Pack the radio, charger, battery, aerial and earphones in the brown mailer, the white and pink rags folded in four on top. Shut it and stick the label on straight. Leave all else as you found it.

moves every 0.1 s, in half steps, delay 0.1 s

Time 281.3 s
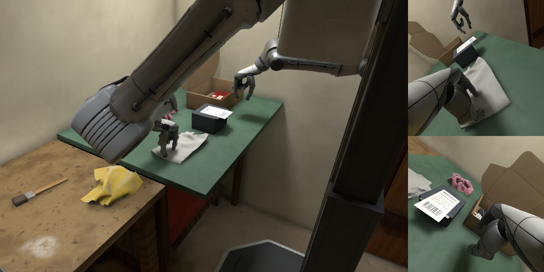C530 R548605530500600500413501549017t515528634i517574636m507547580r489543571e654555493 L476628456501600502454503411017t515473634i517426636m507453580r489457571e467549352

Lt501495500i500506500
Li500506500
Lt501496500i500506500
Lt501495500i500507500
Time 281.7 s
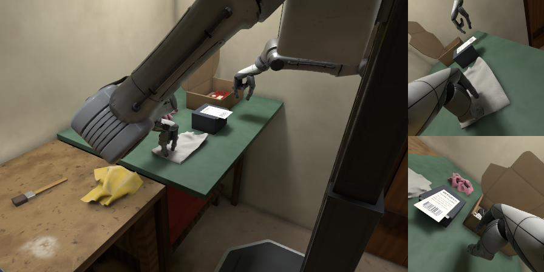C530 R548605530500600500413501549017t515528634i517574636m507547580r489543571e654555493 L476628456501600503454503411011t515469634i517431636m507453580r489457571e467549352

Lt501495500i501507500
Lt501494500i501507500
L501502499t501493499i501508499
Lt500498499i501509498
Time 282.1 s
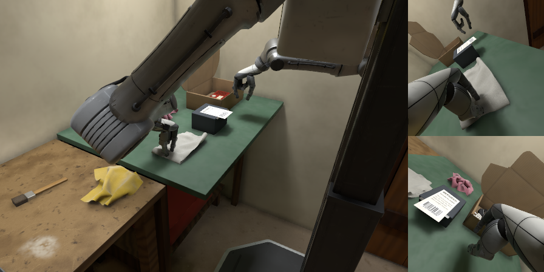C530 R548605530500600500413501549017t515528634i517574636m507547580r489543571e654555493 L476628456501600503454503411005t516467635i517438637m507453580r489457571e467549352

Li501509498
hold
Li501505499
Lt501494499i501505499
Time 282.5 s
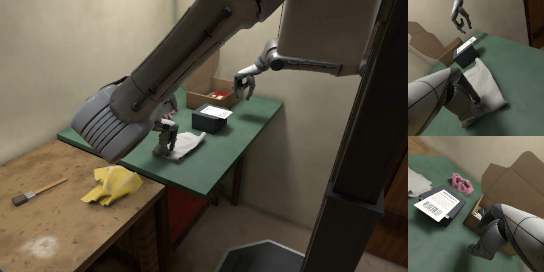C530 R548605530500600500413501549017t515528634i517574636m507547580r489543571e654555493 L476628456501600503454503411002t516466634i518444636m507453580r489457571e467549352

Lt502483495i503515494m500500497r500499498
Lt503473490i505525488r500500497
Lt503471489i505527486m500500496r500500497
Lt503472489m500500497r500500497
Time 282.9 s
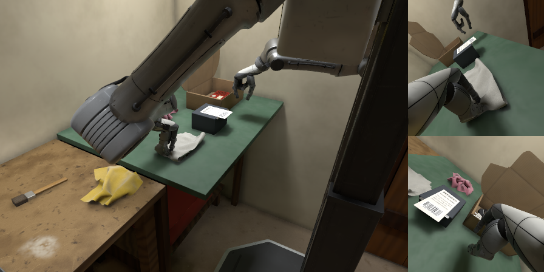C530 R548605530500600500413501549017t515528634i517574636m507547580r489543571e654555493 L476628456501600503454503411000t516464634i519447635m507453578r489457569e467549352

Lt503472489m500500497r500500497
Lt503472489m500500497r500500497
L501498499t503472488i505526486m500500497r500499497
Lt503472488m500500497r500499497
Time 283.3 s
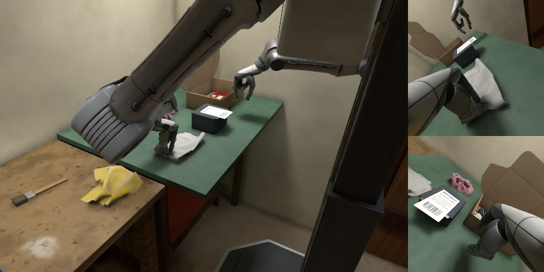C530 R548605530500600500413501549017t515528634i517574636m507547580r489543571e654555493 L476628456501600503454503411000t516464634i518447635m507453574r489457566e467549352

L500496497t503472488m500500497r500499497
L501490496t503472489m500500497r500499497
L501482499503500500500t503472489i505527486m500500497
L503478500504500499500t503472489m500499497r500499498
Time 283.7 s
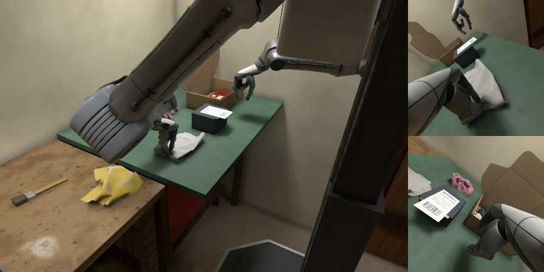C530 R548605530500600500413501549017t515528634i517574636m507547580r489543571e654555493 L476627456501600503454503411000t516463634i519447635m507453570r489455562e466548351

L501476499t503471489r500498499
L501476499503500500500t503470488i505528485
L501476501504500499500t504469488
L503476500503500497500t503470488
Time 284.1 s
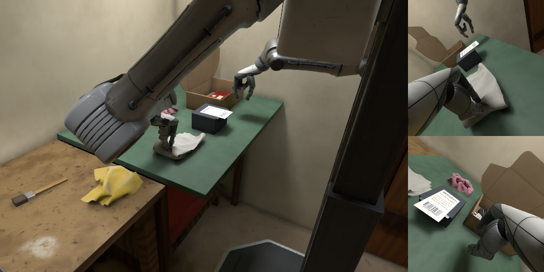C530 R548605530500600500413501549017t515528634i517574636m507547580r489543571e654555493 L476622456502600505454506411000t516463634i519447635m507452568r489453560e465547349

L503474500503500497500t503470488
L501476499t503470488
L501476499503500497500t503470488
L501478499t503470488
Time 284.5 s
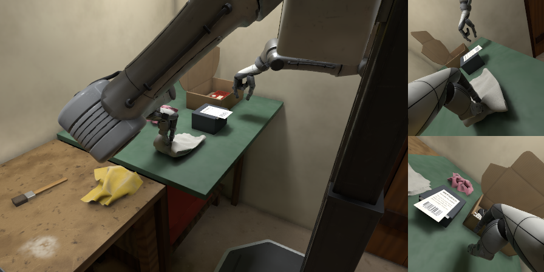C530 R548605530500600500413501549017t515528634i517574636m507547580r489543571e654555493 L476617456504600507454508411000t516463634i519447635m507452568r489453560e464545348

L501482499503502500500t503470488
L503486500t503470488
L501488501501500499500t503470488
Lt503470488
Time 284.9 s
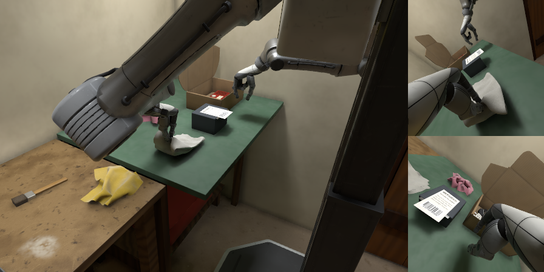C530 R548605530500600500413501549017t515528634i517574636m507547580r489543571e654555493 L476613457504600509454510412000t516463634i519447635m507452568r489453560e463544347

Lt503470488
Lt503470488
Lt503470488
Lt503470488
Lt503470488
Lt503470488
L501490499501498501500t503470488
L503480497503498500500t503470488
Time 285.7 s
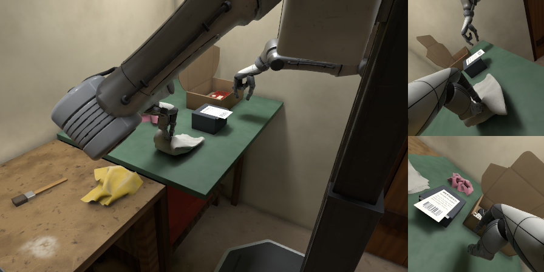C530 R548605530500600500413501549017t515528634i517574636m507547580r489543571e654555493 L476613457505599509454510412000t516463634i519447635m507452568r489453560e463543347

L504470499504496499500t503470488
L504462501506494497500t503470488
L504454501506494497500t503470488
L507448501508494497500t503470488
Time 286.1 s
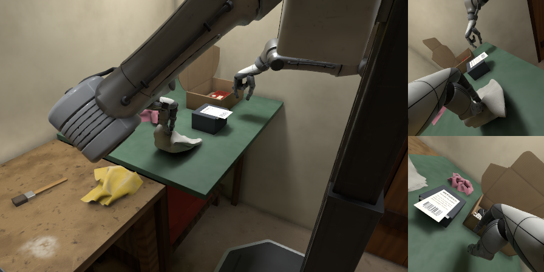C530 R548605530500600500413501549017t515528634i517574636m507547580r489543571e654555493 L477607457505599512457513411000t516463634i519447635m507452568r489453560e463543344

L507446501508494497500t503470488
L506444503508494497500t503470488
L506444503507492496500t503470488
L506446503507492496500t503470488
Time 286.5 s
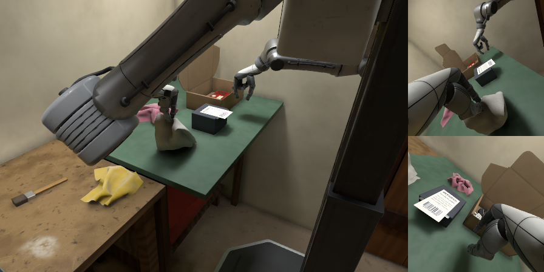C530 R548605530500600500413501549017t515528634i517574636m507547580r489543571e654555493 L478593459507598519462520410000t516463634i519447635m507452568r489453560e463541340

L509448503508494497500t503470488
L511446506508492497500t503470488
L514448506508490497500t503470488
L517448508508490497500t503470488
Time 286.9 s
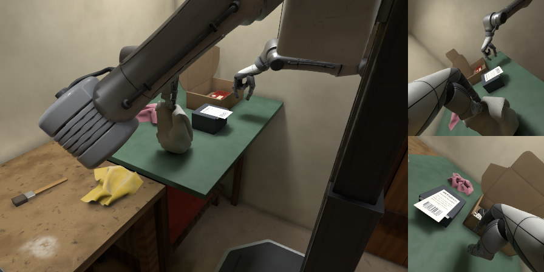C530 R548605530500600500413501549017t515528634i517574636m507547580r489543571e654555493 L480582460508597525469526409000t516463634i519447635m507452568r489453560e465542338

L518450510507490499500t503470488
L521450510507490499500t503470488
L523450511508490497500t503470488
L523452511508490497500t503470488
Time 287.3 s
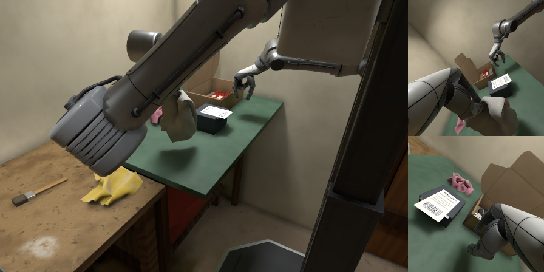C530 R548605530500600500413501549017t515528634i517574636m507547580r489543571e654555493 L484570463507595531476532408000t516463634i519447635m507452568r489453560e468546339

L520458508507490499500t503470488
L517462508506492500500t503470488
L514470506506494500500t503470488
L511480503503496500500t503470488
